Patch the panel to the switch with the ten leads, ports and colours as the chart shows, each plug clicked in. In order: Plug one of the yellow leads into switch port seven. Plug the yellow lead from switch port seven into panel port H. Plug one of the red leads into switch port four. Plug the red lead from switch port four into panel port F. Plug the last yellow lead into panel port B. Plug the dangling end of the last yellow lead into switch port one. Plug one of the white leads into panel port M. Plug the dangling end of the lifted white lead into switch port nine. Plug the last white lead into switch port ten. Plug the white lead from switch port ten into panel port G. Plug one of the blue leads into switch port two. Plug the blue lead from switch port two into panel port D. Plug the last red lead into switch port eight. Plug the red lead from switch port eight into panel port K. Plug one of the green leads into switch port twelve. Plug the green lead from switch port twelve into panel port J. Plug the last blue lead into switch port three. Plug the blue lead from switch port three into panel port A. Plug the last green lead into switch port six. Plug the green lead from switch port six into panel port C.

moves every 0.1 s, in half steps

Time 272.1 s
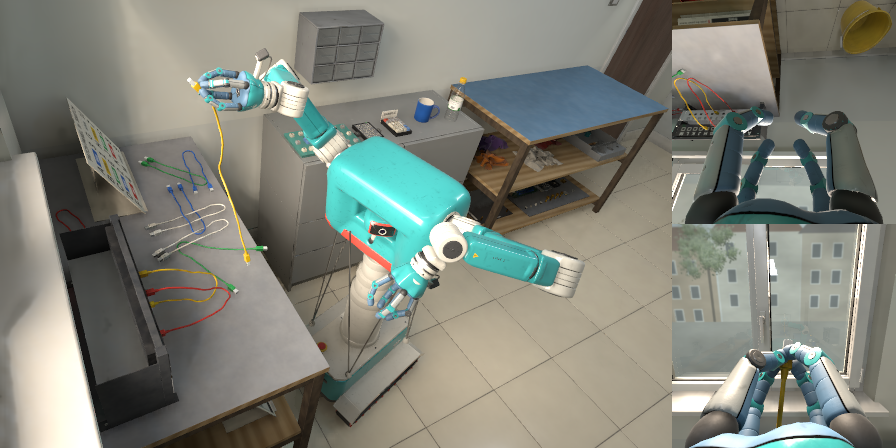C541 R450619481417473451448568551006t500499621i507500623m500518622r488500622e484656576 L556710421448582475583541461036t500525623i525500623m500475623r475500623e654683437

Rm506470479r521507485
Rm506470479r521507485 B501500501
Rm506470479r521507486
Rm506470479r521507486
Rm506470479r521507486 B501500501
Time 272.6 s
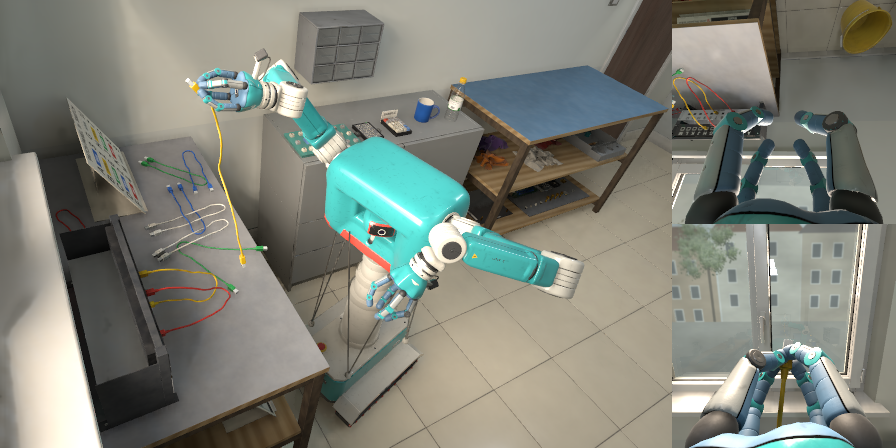C541 R450619481417473451448568551006t500499621i507500623m500518622r488500622e484656576 L555710420448582475583541461036t500525623i525500623m500475623r475500623e654683437

Rm506470479r521507486
Rm506470479r521507486 B501500501
Rm506470479r521507486 B502500501
Rm506470479r521507486
Rm506470479r521507486 B502500500
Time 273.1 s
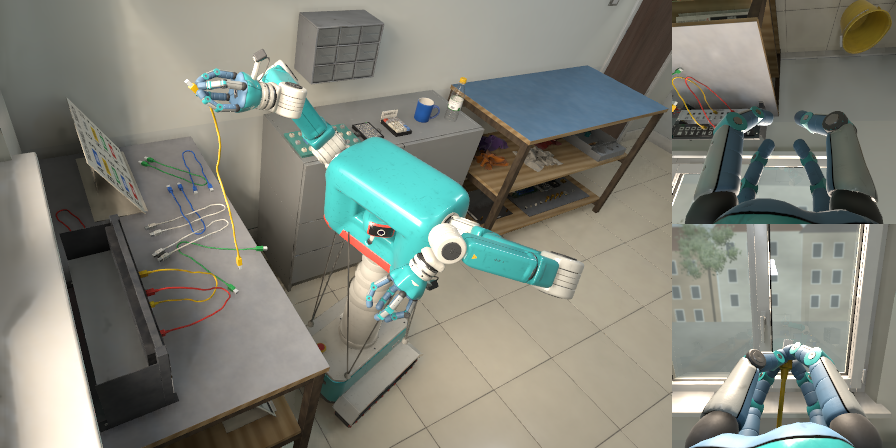C541 R449619480417473451448568551006t500499621i507500623m500518622r488500622e483656575 L555710420448582475583541461036t500525623i525500623m500475623r475500623e653683436

Rm506470479r521507486 B503500500
Rm506470479r521507486 B503500500
Rm506470479r521507486 B503500500
Rm506470479r520507486 B504500500
Rm506470479r520507486 B504500501
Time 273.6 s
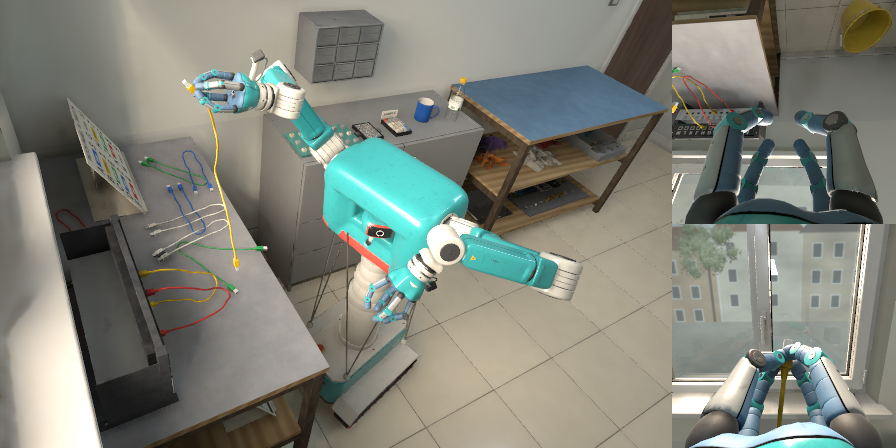C541 R448619479417473451447568551006t500499621i507500623m500518622r488500622e482656573 L554710419448582475583541461036t500525623i525500623m500475623r475500623e652683435

Rm506470479r520507486 B504500501
Rm506470479r520507486 B504500500
Rm506470479r520507486 B505501500
Rm506470479r520507486 B505501500
Rm506470479r520507486 B505501500
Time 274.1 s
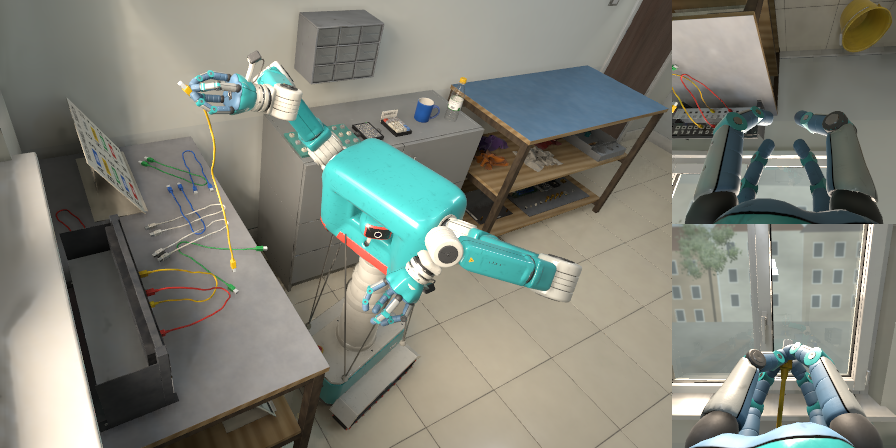C541 R446619477417473451447568551006t500499621i507500623m500518622r488500622e480656571 L552710417448582475583541462036t500525623i525500623m500475623r475500623e651683434

Rm506470478r520507486 B505501500
Rm506470478r520507486 B505501500
Rm506470478r520507486 B505501500
Rm507470479r520507486 B505501500
Rm507470479r520507486 B506501500
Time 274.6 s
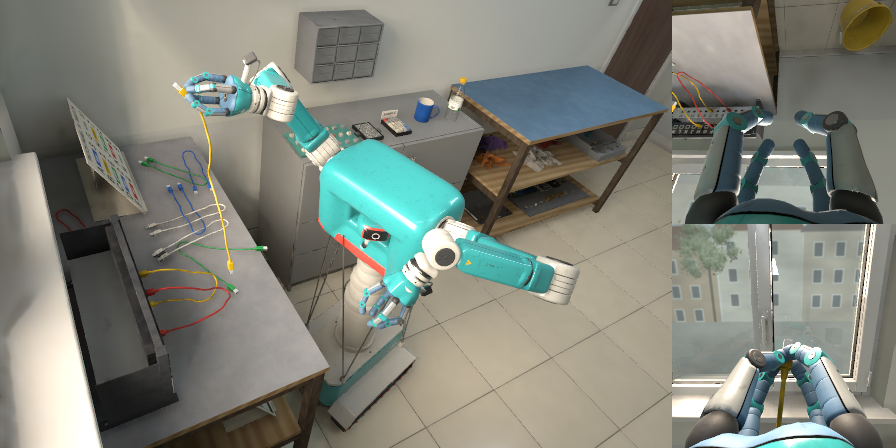C541 R445619475417473451447568551006t500499621i507500623m500518622r488500622e478656569 L551710415448582475583541462036t500525623i525500623m500475623r475500623e649683432

Rm507470479r520507486 B506501500
Rm507469478r520507486 B505501500
Rm507469478r520507486 B505501500
Rm507469478r520507486 B505501500
Rm507469478r520507486 B505501500
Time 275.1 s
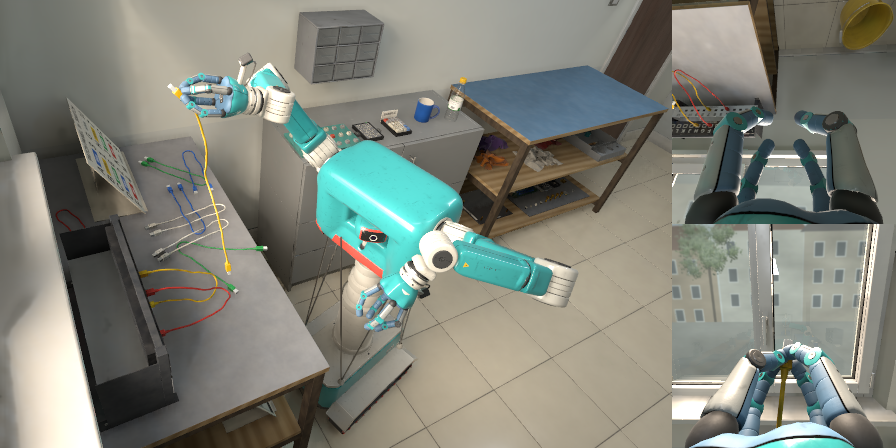C541 R443619473417473451447568551006t500499621i507500623m500518622r488500622e476656567 L549710413448582475583541462036t500525623i525500623m500475623r475500623e647683430

Rm507469478r520507486 B506501500
Rm507469478r520508486 B505501500
Rm507469478r520508486 B505501500
Rm507469478r520508486 B505501500
Rm507469478r520508486 B505501500
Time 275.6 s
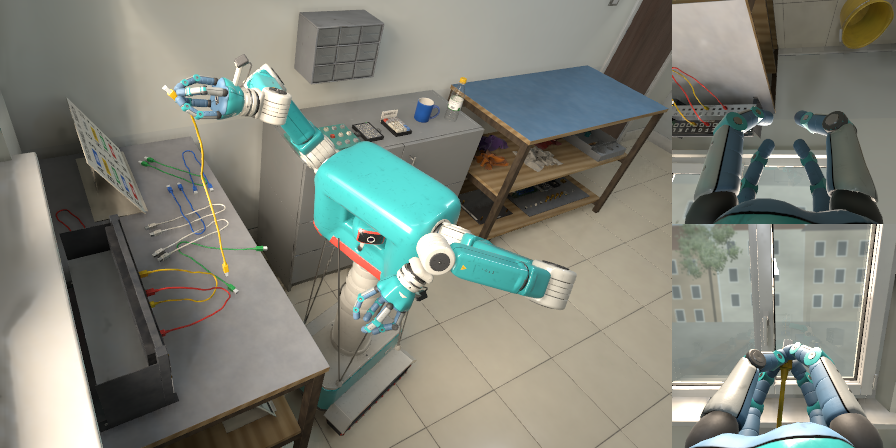C541 R441619470417473451447568551006t500499621i507500623m500518622r488500622e474656565 L547710411448582475583541462036t500525623i525500623m500475623r475500623e645683428

Rm507469478r520508486 B504501500
Rm507469478r520508486 B504501500
Rm507469478r520508486 B504501500
Rm507469478r520508486 B504501500
Rm507469478r520508486 B503501500
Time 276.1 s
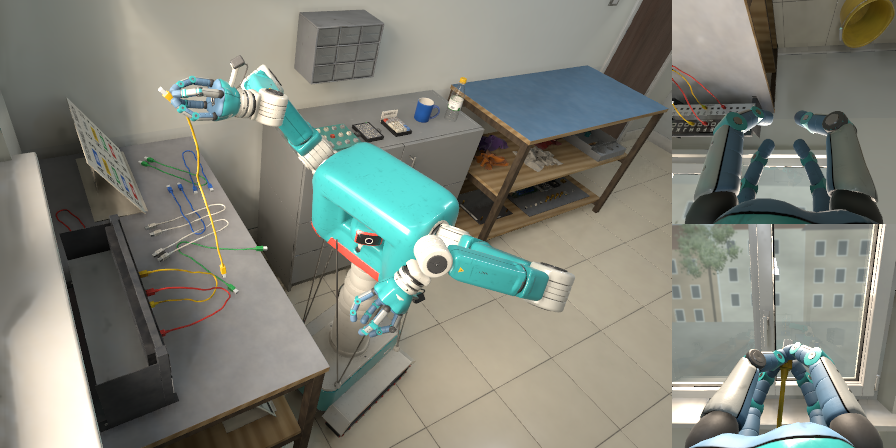C541 R439619469417473451447568551006t500499621i507500623m500518622r488500622e472656563 L546710409448582475583541462036t500525623i525500623m500475623r475500623e644683426

Rm507469478r520508486 B503501500
Rm507469478r520508486 B503501500
Rm507469478r520508486 B503501500
Rm507469478r520508486
Rm507469478r520508487 B501501500
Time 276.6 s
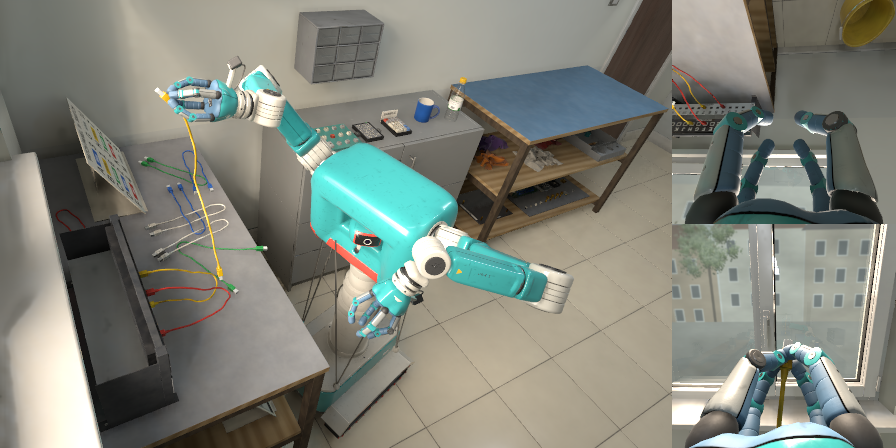C541 R438619467417473451447568551006t500499621i507500623m500518622r488500622e471656562 L545710408448582475583541462036t500525623i525500623m500475623r475500623e643683425

Rm507469478r520508487 B502501501
Rm507469478r520508487
Rm507469478r520508487
Rm507469478r520508487 B501501501
Rm507469478r519508487 B510501501
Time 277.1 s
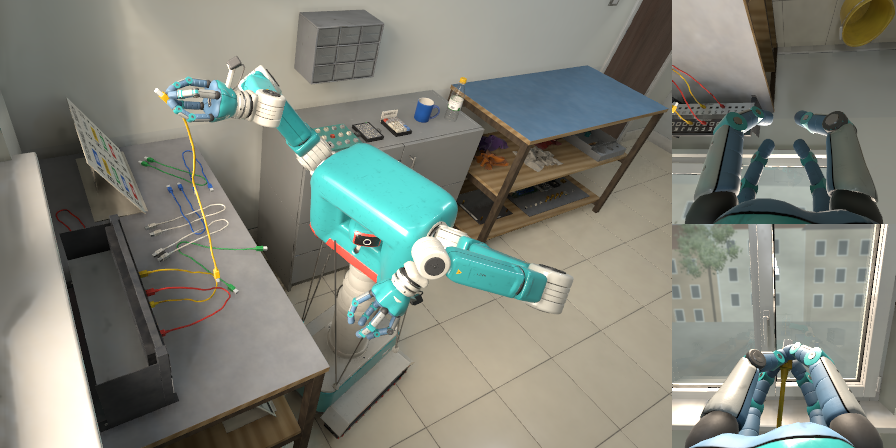C541 R438619467417473451447568551006t500499621i507500623m500518622r488500622e471656562 L544710408448582474583541462036t500525623i525500623m500475623r475500623e642683425

Rm507469478r519508487 B522501502
Rm507469478r519508487 B529500497
Rm507469478r519508487 B525500494
Rm507469478r519508487 B513500493
Rm507469478r519508487
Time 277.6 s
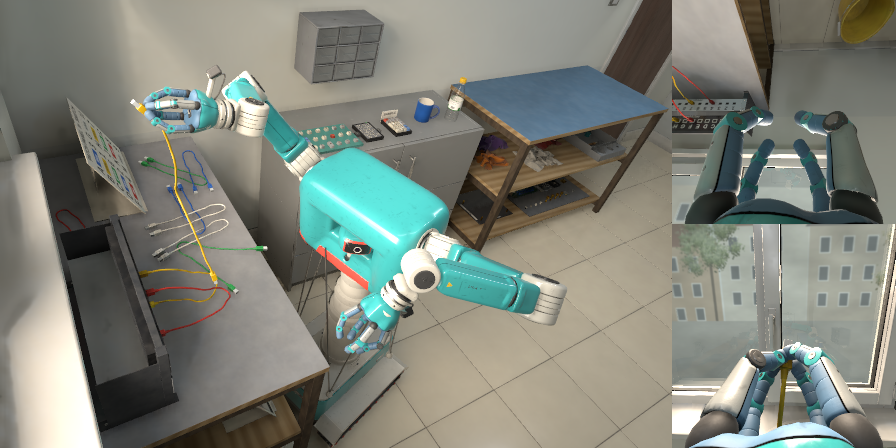C541 R430620457418473450447568550006t500499621i507500623m500518622r488500622e463656553 L538710398449582474584540463036t500525623i525500623m500475623r475500623e636683417

Rm507469478r519508487
Rm507469478r519508487
Rm507469478r519508487
Rm507469478r519508487
Rm507469478r519508487
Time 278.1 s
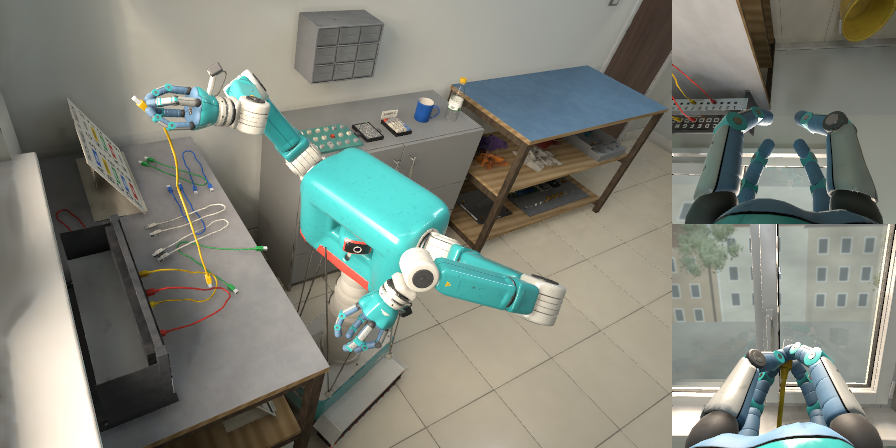C541 R431619458418473450447568551006t500499621i507500623m500518622r488500622e463656553 L537710399449582474583540462036t500525623i525500623m500475623r475500623e636683417

Rm507469478r519508487
Rm507469478r519508487
Rm507469478r519508487
Rm507469477r519508487 B500500500
Rm507469477r519508487
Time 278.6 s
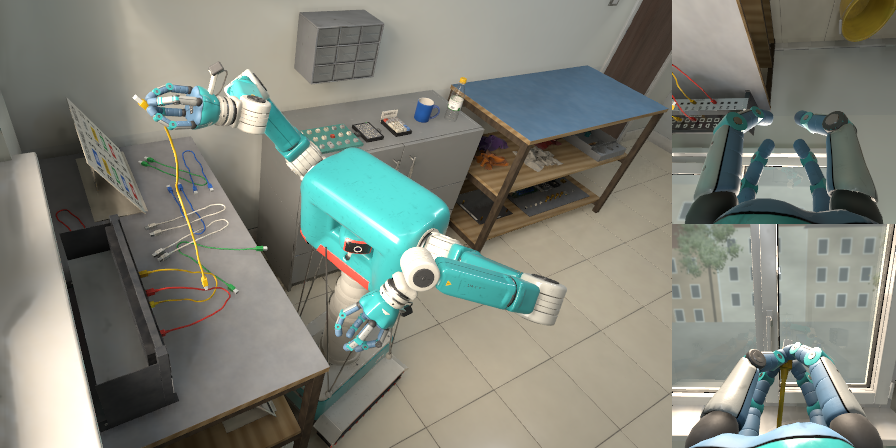C541 R431619458418473450447568550006t500499621i507500623m500518622r488500622e463656553 L537710399449582474583541462036t500525623i525500623m500475623r475500623e636683417

Rm507469477r519508487
Rm507469477r519508487
Rm507469477r519509487
Rm507469477r519509487
Rm507469477r519509487
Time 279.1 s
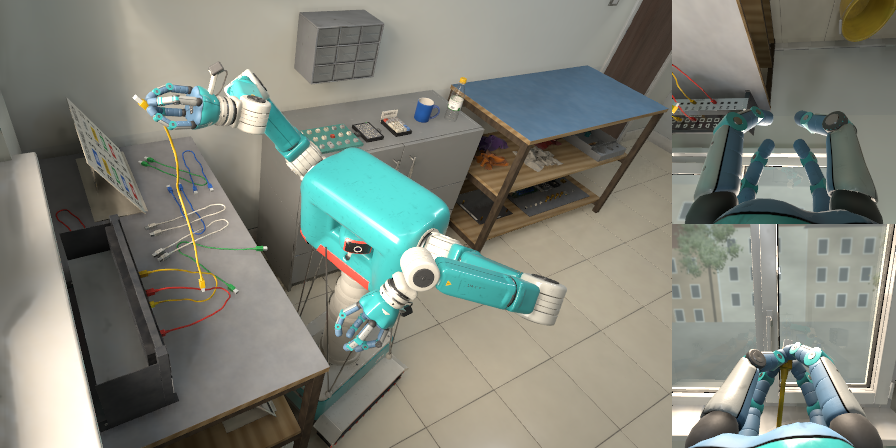C541 R431619458418473450447568550006t500499621i507500623m500518622r488500622e463656553 L537710399449582474583541462036t500525623i525500623m500475623r475500623e636683417

Rm507469477r519509487
Rm507469477r519509487
Rm507469477r519509487
Rm507469477r519509487
Rm507469477r519509487
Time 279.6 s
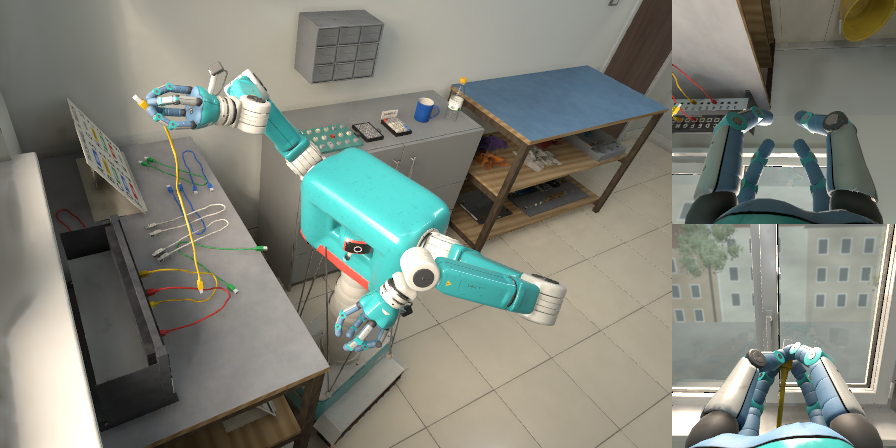C541 R431619458418473450447568550006t500499621i507500623m500518622r488500622e463656553 L537710399449582474583541462036t500525623i525500623m500475623r475500623e636683417

Rm507469477r519509487
Rm508469477r519509487
Rm508469477r519509487
Rm508469477r519509487
Rm508469477r519509487
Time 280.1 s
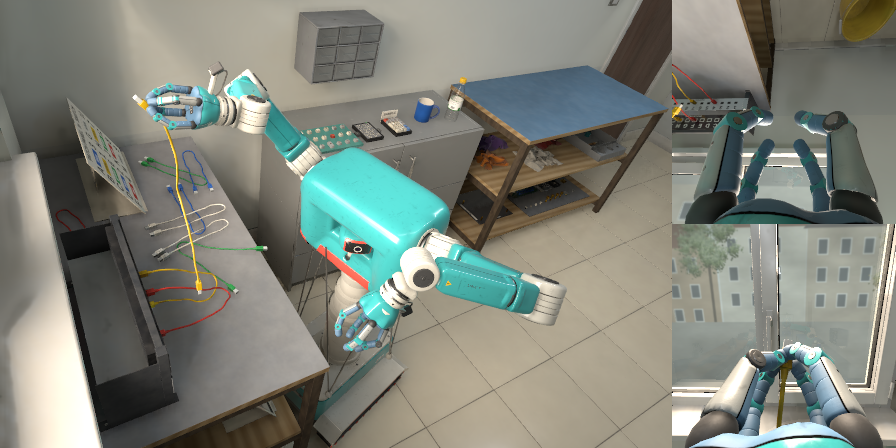C541 R431619458418473450447568550006t500499621i507500623m500518622r488500622e463656553 L537710399449582474583541462036t500525623i525500623m500475623r475500623e636683417

Rm508469477r519509487
Rm508469477r519509487
Rm508469477r519509487
Rm508469477r519509487
R508496497m508469477r519509487 L497498505
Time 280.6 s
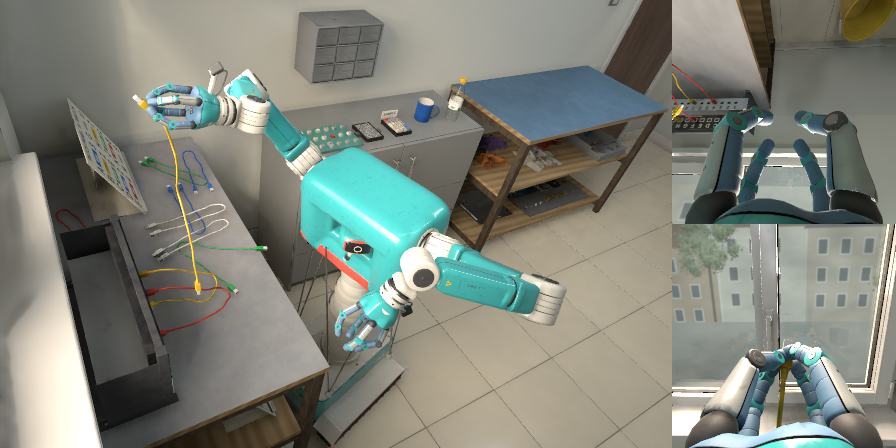C541 R431619458418473450447568550006t500499621i507500623m500518622r488500622e463656553 L537710399449582474583541462036t500525623i525500623m500475623r475500623e636683417

R521496488m508469477r519509487 L487502518499498502500
R545496473m508469477r519509487 L471508535498498504500
R575498452500498500500m508469477r519509487 L450514560497496505500
R594498437m508469477r518509487 L431520580496494509500
R595498435500498500500m508469477r518509487 L421524590494494508500e419462497
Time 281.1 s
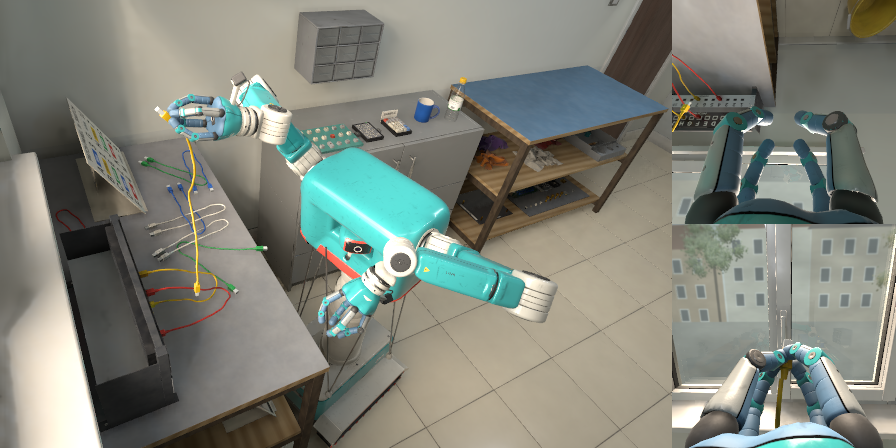C541 R446619448418473449446568550006t500499621i507500623m500518622r488500622e472655542 L526713411446579471583543464036t500525623i525500623m500475623r475500623e627679415

R580498448m508469478r518509488 L420524594494494508500e404456504
R555496465499498502500m508469478r518509488 L418524598495492511500e392458511
R531496482m508469478r519509488 L419524591496494512500e386464519
R514498494m508468477r519509488 L418522584496494509500
R504496500m508469477r519509488 L421514570496496507500
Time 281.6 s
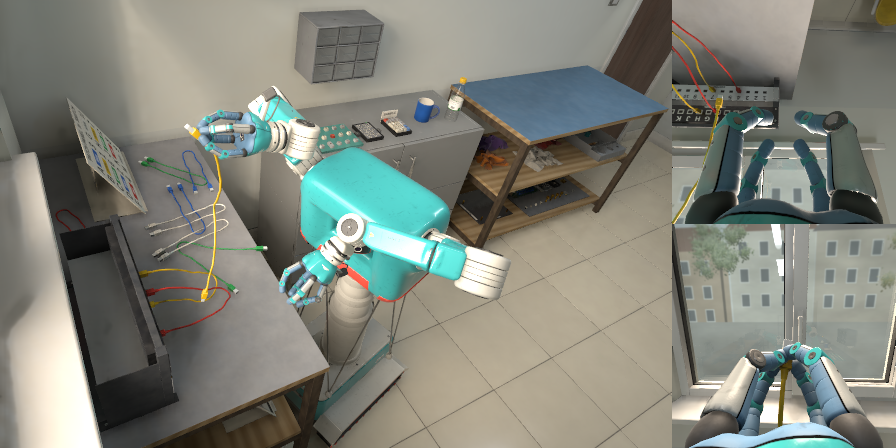C541 R459619439419472449446568549006t500499621i507500623m500517622r487500622e482655533 L503720435441572463581548466036t500525623i525500623m500475623r475500623e597668419

Rm508469478r519509488 L425506552
Rm508469478r519509488 L434502534501498503500
Rm508469478r519509488 L451500518
Rm508469477r519509488 L470498512
Rm508469477r519509488 L488496505
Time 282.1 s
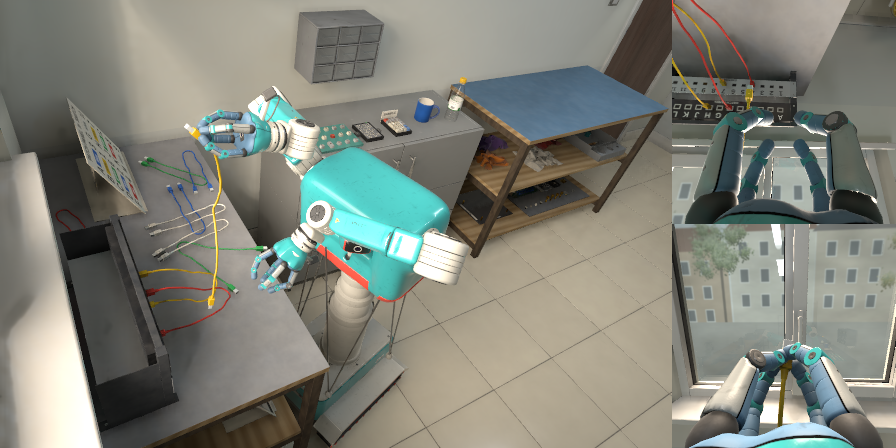C541 R459619439419472449446568549006t500499621i507500623m500517622r487500622e482655533 L488722444441571462580550467036t500525623i525500623m500475623r475500623e579668425

Rm508469478r519509488
Rm508469478r519509488
Rm508469478r519509488
Rm508469477r518509488
Rm508469477r518509488
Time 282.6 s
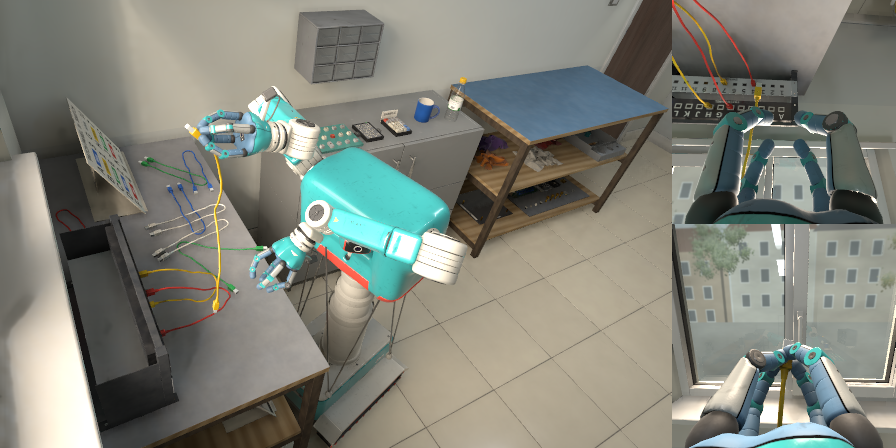C541 R459619439419472449445568549006t500499621i507500623m500517622r487500622e482655533 L487722444440571462580550467036t500525623i525500623m500475623r475500623e578668425

Rm508469477r518509488
Rm508469477r518509488
Rm508469477r518509488
Rm508469477r518509488
Rm508469477r518509488
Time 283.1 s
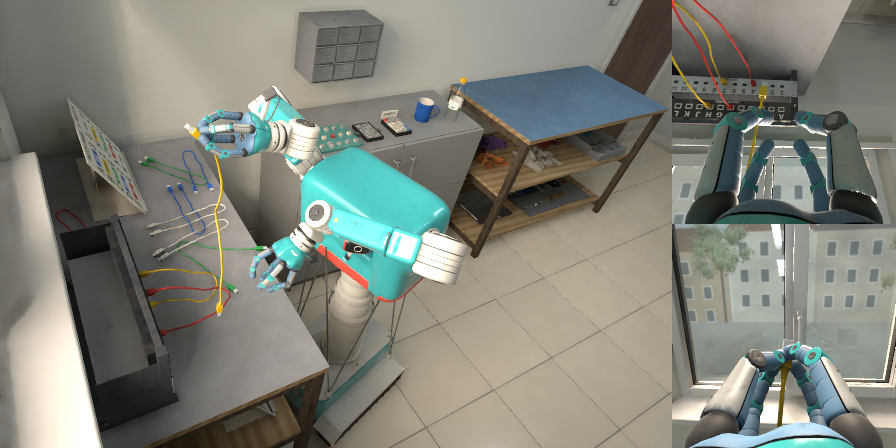C541 R459619439419472449445568549006t500499621i507500623m500517622r487500622e482655533 L487722444440571462580550467036t500525623i525500623m500475623r475500623e578668425

Rm508469477r518509488
Rm508469477r518509488
Rm508469477r518509488
Rm508469477r518509488
Rm508469477r518509488
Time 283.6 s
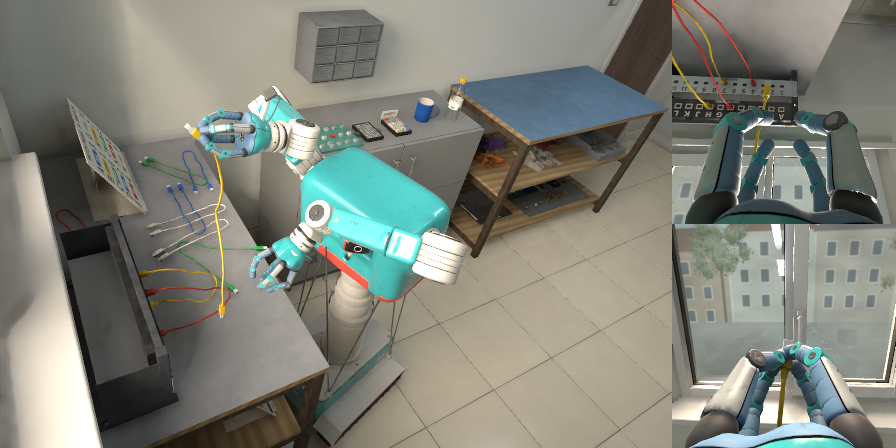C541 R459619439419472449445568549006t500499621i507500623m500517622r487500622e482655533 L487722444440571462580550467036t500525623i525500623m500475623r475500623e578668425

Rm508469477r518509488
Rm508469477r518509488
Rm508469477r518509488
Rm508469477r518510488
Rm508469477r518510488
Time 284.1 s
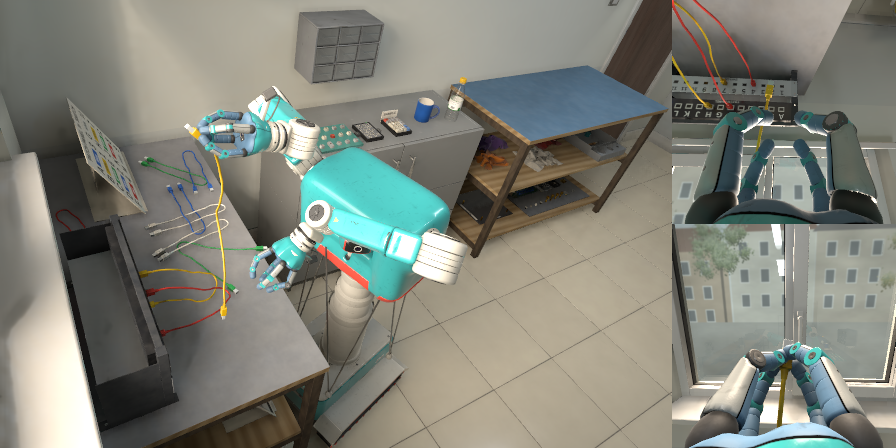C541 R459619439419472449445568549006t500499621i507500623m500517622r487500622e482655533 L487722444440571462580550467036t500525623i525500623m500475623r475500623e578668425

Rm508469477r518510488
Rm508469477r518510488
Rm508469477r518510488
Rm508469477r518510488
Rm508469477r518510488
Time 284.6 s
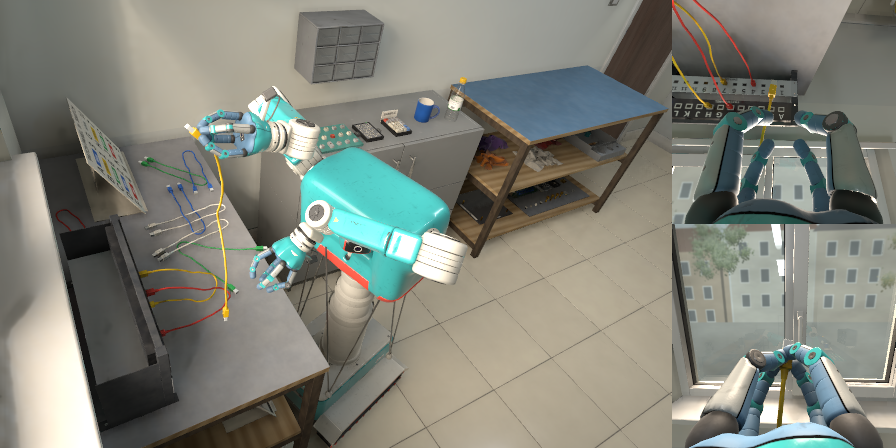C541 R459619439419472449445568549006t500499621i507500623m500517622r487500622e482655533 L487722444440571462580550467036t500525623i525500623m500475623r475500623e578668425

Rm508469477r518510488
Rm508469477r518510488
Rm508469477r518510488
Rm508469477r518510488
Rm508469477r518510488
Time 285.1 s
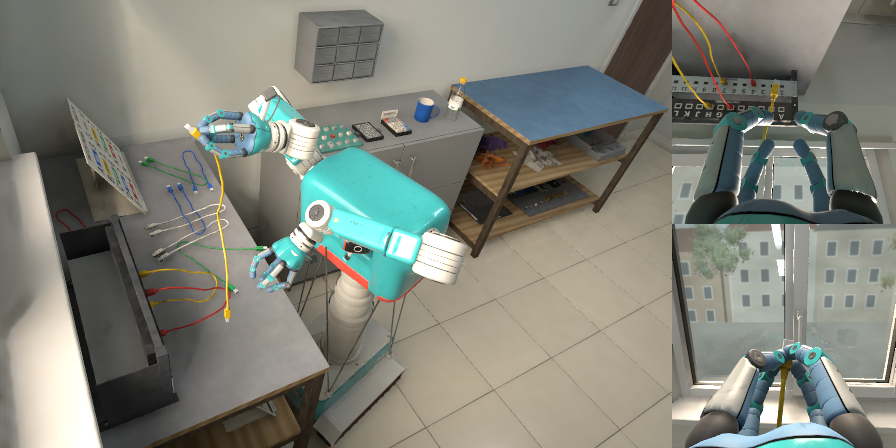C541 R459619439419472449445568549006t500499621i507500623m500517622r487500622e482655533 L487722444440571462580550467036t500525623i525500623m500475623r475500623e578668425

Rm508469477r518510488
Rm508469477r518510488
Rm508469477r518510488
Rm508469477r518510488
Rm508469477r518510488
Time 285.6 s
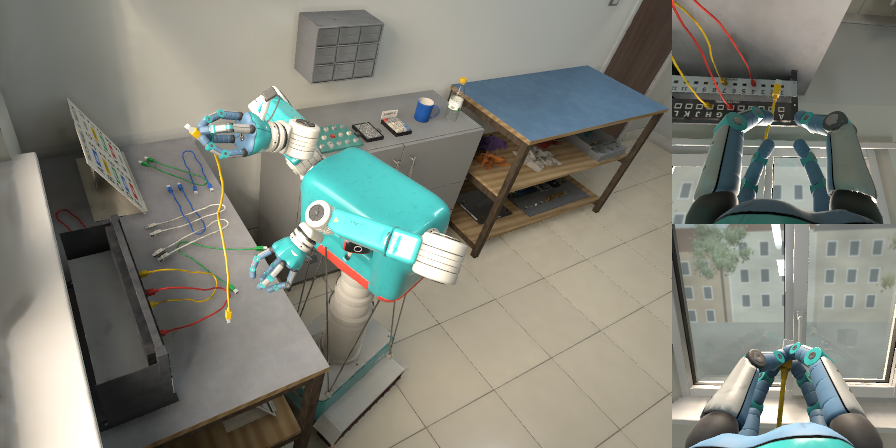C541 R459619439419472449445568549006t500499621i507500623m500517622r487500622e482655533 L487722444440571462580550467036t500525623i525500623m500475623r475500623e578668425

Rm508469477r518510488
Rm508469477r518510488
Rm508469477r518510488
Rm508469477r518510488
Rm508469477r518510488
